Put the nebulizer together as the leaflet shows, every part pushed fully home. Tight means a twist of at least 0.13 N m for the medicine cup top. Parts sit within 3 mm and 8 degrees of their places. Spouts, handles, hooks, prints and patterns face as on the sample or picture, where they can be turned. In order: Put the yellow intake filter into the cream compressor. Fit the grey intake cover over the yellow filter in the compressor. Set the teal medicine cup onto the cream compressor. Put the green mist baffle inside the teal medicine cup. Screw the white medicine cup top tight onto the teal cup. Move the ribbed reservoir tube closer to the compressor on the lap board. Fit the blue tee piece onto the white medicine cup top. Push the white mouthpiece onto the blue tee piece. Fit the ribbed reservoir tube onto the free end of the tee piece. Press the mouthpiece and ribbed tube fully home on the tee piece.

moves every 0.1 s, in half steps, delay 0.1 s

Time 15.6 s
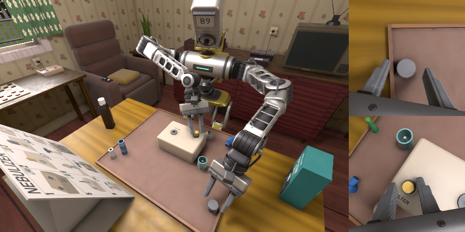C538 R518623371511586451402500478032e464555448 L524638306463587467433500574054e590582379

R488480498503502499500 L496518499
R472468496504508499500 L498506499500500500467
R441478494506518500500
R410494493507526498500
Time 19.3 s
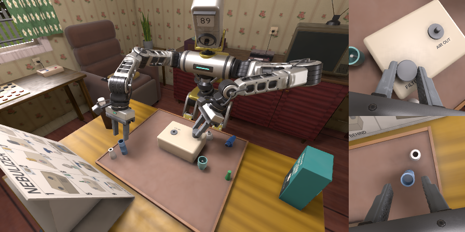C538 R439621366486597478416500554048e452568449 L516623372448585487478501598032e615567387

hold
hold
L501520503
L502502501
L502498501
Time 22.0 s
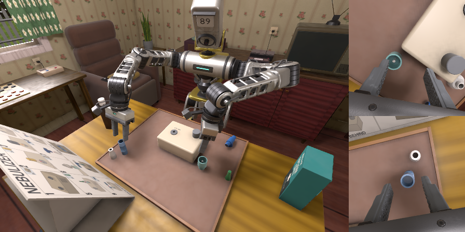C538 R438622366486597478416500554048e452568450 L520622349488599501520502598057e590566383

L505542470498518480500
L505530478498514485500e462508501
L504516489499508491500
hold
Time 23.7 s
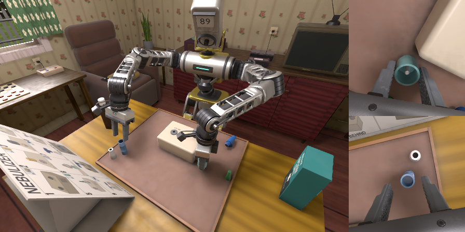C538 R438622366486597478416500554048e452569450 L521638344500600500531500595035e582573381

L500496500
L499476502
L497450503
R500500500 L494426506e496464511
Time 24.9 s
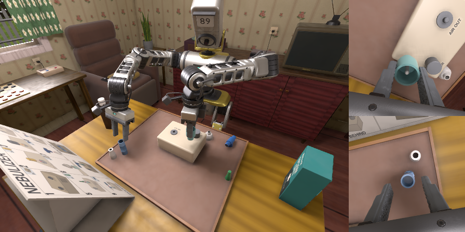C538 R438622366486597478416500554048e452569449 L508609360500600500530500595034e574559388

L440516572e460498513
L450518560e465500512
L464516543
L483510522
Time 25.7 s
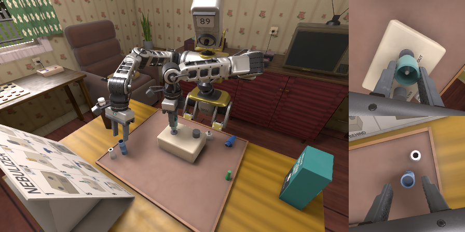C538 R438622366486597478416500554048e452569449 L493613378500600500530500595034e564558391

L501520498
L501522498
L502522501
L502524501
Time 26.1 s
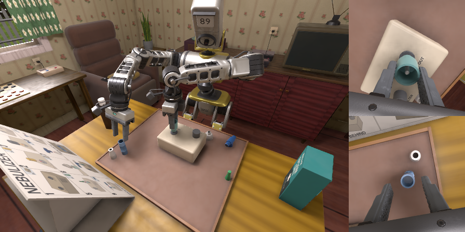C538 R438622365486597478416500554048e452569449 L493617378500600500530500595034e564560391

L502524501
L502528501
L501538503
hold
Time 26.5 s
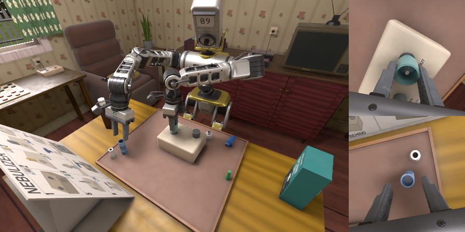C538 R438621366486597478416500554048e452568449 L493619378499600500530501595035e565561389

L504536501
hold
hold
L502514501e492498504
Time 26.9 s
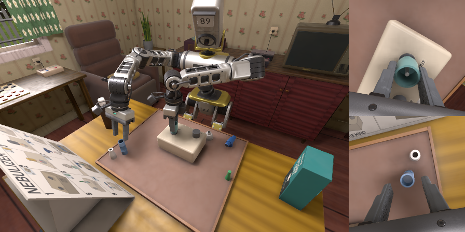C538 R438621366486597478416500554048e452569449 L493620378498600500529501596034e565561389

L500500500
L500496500
hold
L502496501499500496500
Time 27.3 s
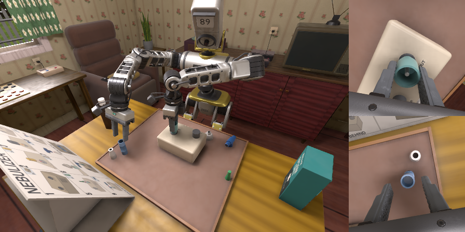C538 R438622365486597478416500554048e452569449 L493620377499600500530500595034e565561390

hold
hold
L502498501501500498517
hold
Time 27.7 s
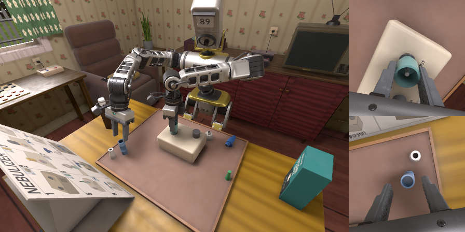C538 R438622365486597478416500554048e452569449 L493620377500600500530500595036e565561390

hold
hold
hold
L500500500
L500496500
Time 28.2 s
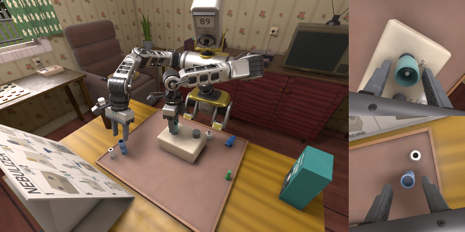C538 R438622366486597478416500554048e452569449 L494620378500600500530500595051e564561390

L500474500
L503452499
L512450487500498500500
L529462473500496500482
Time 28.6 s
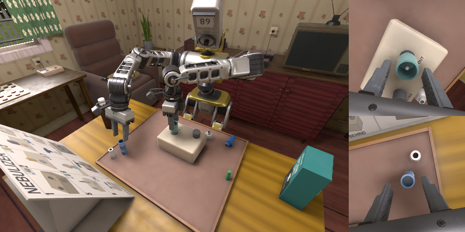C538 R438622366486597478416500554048e452569449 L494614377501600500530500595051e564559391

L550494453500492500500e544494486
L567522439500490500500e555504479
L575534433500490500500e561514477
L576536431500490500500e561520479
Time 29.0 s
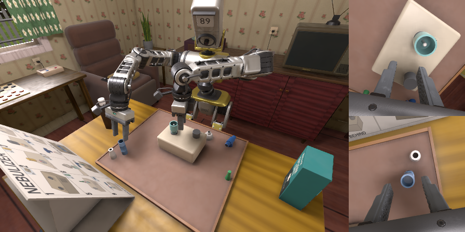C538 R438622366486597478416500554048e452569449 L506613366500600500524500597033e576559387

L574534431500490500500e556522482
L574534431500488500500e551522484
L576536431500488500500e548522488
L575536433500490500500
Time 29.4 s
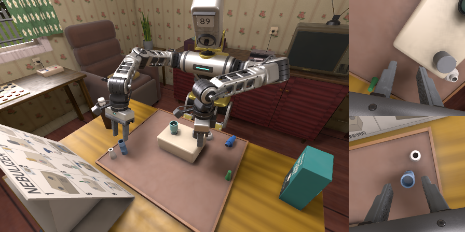C538 R438622365486597478416500554048e452568449 L523620351500600500515500599033e588564384

L575534433500490500500
L571532432498490499500
L561528444498490499500
L546522458500492500500e513512498
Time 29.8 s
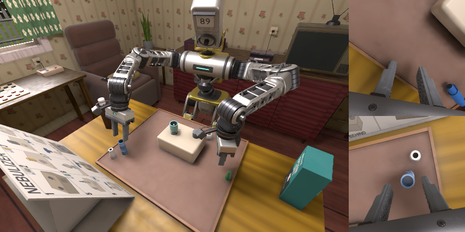C538 R438622366486597478416500554048e452569449 L539628336500600500508500600033e595570382

L526510477
hold
hold
hold
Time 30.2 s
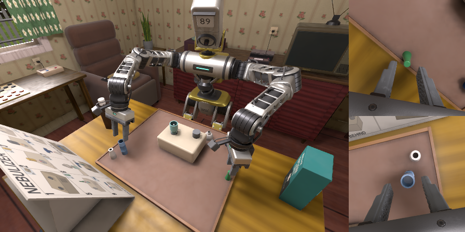C538 R438622366486597478416500554048e452569449 L544630332500600501505499600033e596570382

hold
hold
L497500501
hold
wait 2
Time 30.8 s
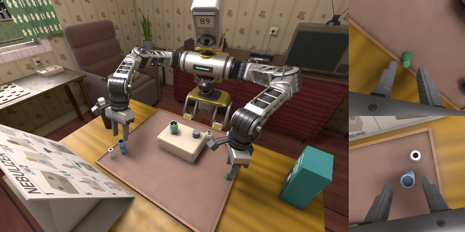C538 R438622366486597478416500554048e452569449 L543630332500600500505500600033e596570382

L503514499
L504526499
L504530499
L502526501
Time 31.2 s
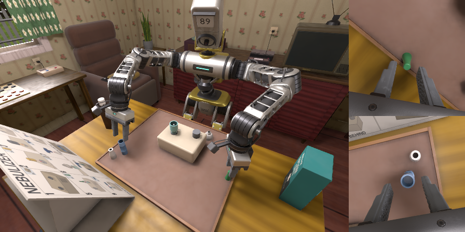C538 R438622365486597478416500554048e452569449 L544634332500600500505500600033e596572381

L500516500
hold
hold
L500500500500500500466
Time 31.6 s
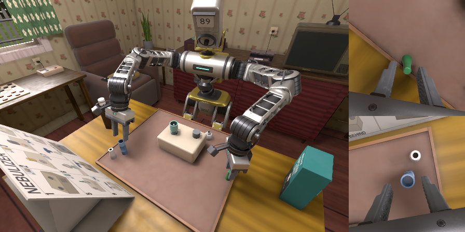C538 R438622366486597478416500554048e452569449 L544636332500600500505500600033e596573381

hold
hold
hold
L497496501
L491478508
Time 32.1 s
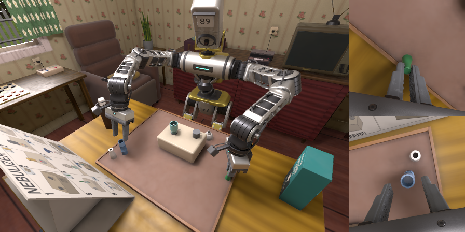C538 R438622366486597478416500554048e452569449 L544636332500600500505500600011e596573381

L480458517
L460446534
L444446552e478462510
L438446558e471460512
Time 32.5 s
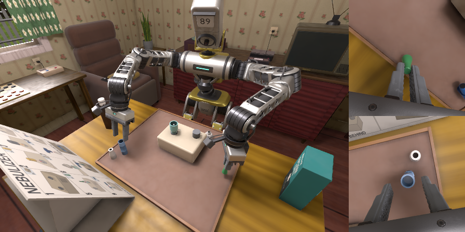C538 R438622365486597478416500554048e452569449 L537627338500600500505500600011e594567382

L436446558e467466513
L436446558500498500500
L436446558
L436446558
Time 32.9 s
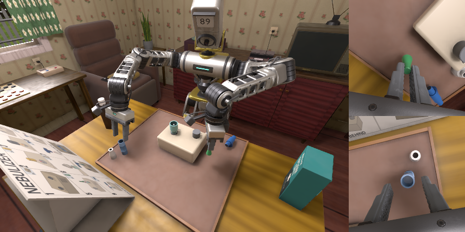C538 R438622365486597478416500554048e452569449 L523615351500600500505500600011e586560385

L436446558e452470519
L436450560e449470522
L433456561e446476525
L431474562e442484524
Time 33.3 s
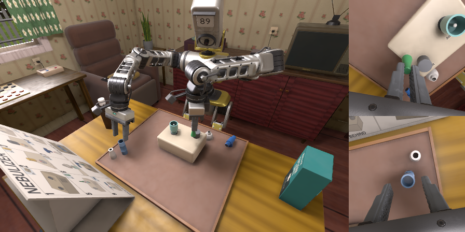C538 R438622366486597478416500554048e452569449 L509603364500600500504500600011e575554390

L431490562e443490522
L439502555
L457510539
L477510520
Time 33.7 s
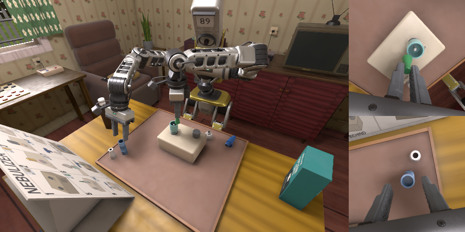C538 R438622366486597478416500554048e452568449 L495602376500600500504500600011e564553394

hold
hold
hold
hold
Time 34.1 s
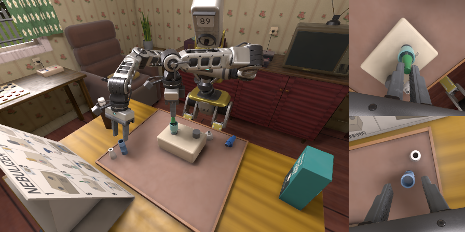C538 R438622366486597478416500554048e452568449 L493603378500600500504500600011e563554394

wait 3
L503512499
L503522499
L501524498
L500522500
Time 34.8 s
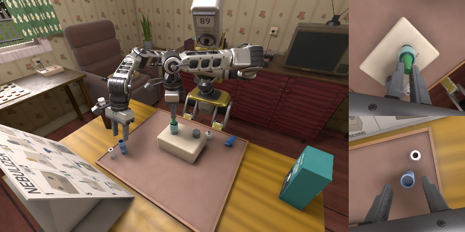C538 R438622365486597478416500554048e452568449 L494606378500600500505500600011e564555393

L500524500
L500528500
L500530500e501504498
L500528500
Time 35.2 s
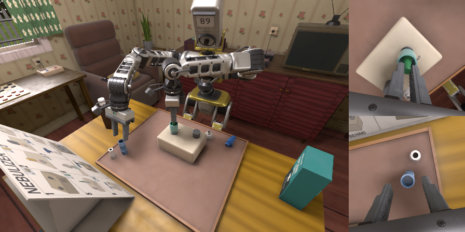C538 R438622366486597478416500554048e452568449 L494610378500600500504500600011e564557392

L500526500
L500526500
L500518500
L500506500
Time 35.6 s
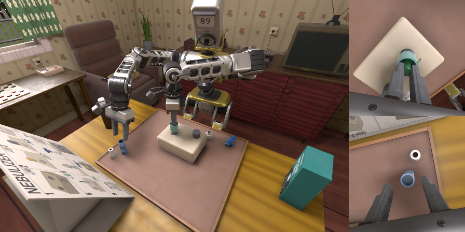C538 R438621366486597478416500554048e452569449 L494613378499600499504501600011e565557392

L500504500
L500502500501500498500
hold
hold
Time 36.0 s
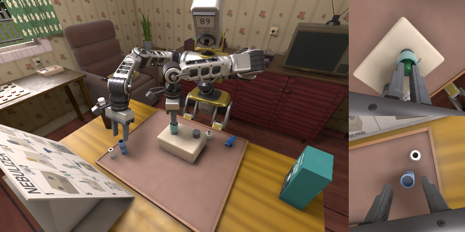C538 R438622366486597478416500554048e452569449 L494613378500600500504500600011e564557392

L500504500501500498517
hold
hold
L500498500
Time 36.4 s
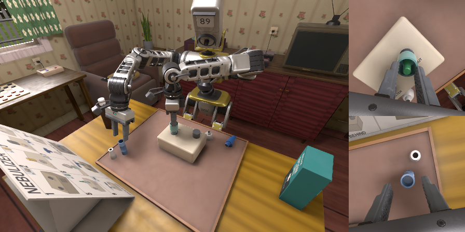C538 R438622365486597478416500554048e452569449 L494613378501600500504500600028e564557392

hold
hold
L500496500
L508482500499498502500
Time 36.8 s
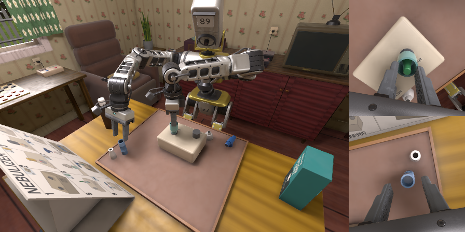C538 R438622366486597478416500554048e452569449 L494613378501600500504500600028e564557392

L522472505499496502500
L553488510500492500500
L583514517500486500500e586480487
L597526517500482500500e598484488
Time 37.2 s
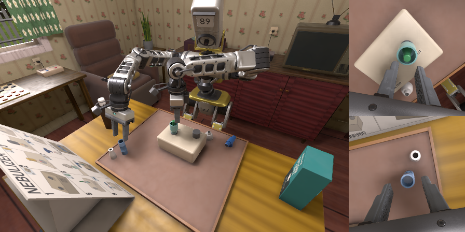C538 R438622366486597478416500554048e452569449 L502610379500600500499500600028e576553390

L599526520502482501500e597492492
L596526521503484499500
L592532520501484498537
L581548517501486498500
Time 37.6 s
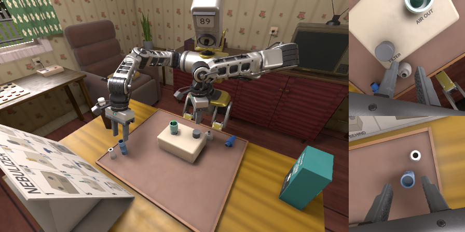C538 R438622366486597478416500554048e452569449 L523616384500600500486500599028e597553389

L563562513500488500500
L534564506
L510556501e500516492
L500534500
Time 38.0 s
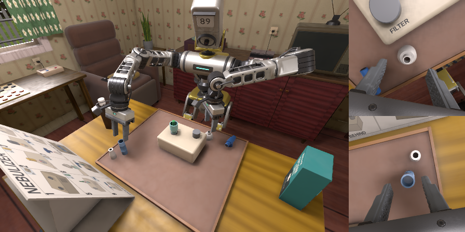C538 R438622366486597478416500554048e452569449 L534629386499600500479500598065e605558388

hold
hold
hold
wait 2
L499522502
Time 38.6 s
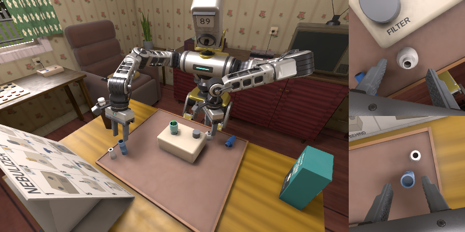C538 R438622366486597478416500554048e452569449 L534632386500600500479500598065e604558388

L499544502
L499552502
L500546500
L500528500
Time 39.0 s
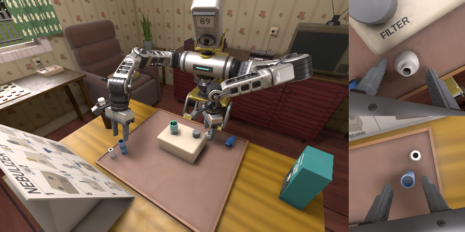C538 R438622365486597478416500554048e452569449 L534641386500600500479500598065e602562385

hold
L500500500
L500500500500500500470
hold
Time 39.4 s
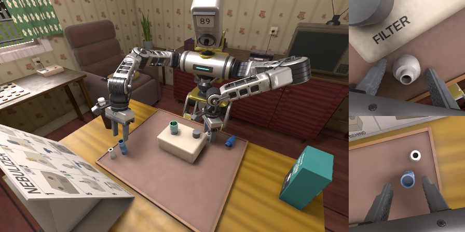C538 R438622366486597478416500554048e452569449 L534643386500600500479500598062e602563385

hold
hold
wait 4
R503500503500502500461 L500496500
R518500516497502503500 L500474500500498500500e502484507
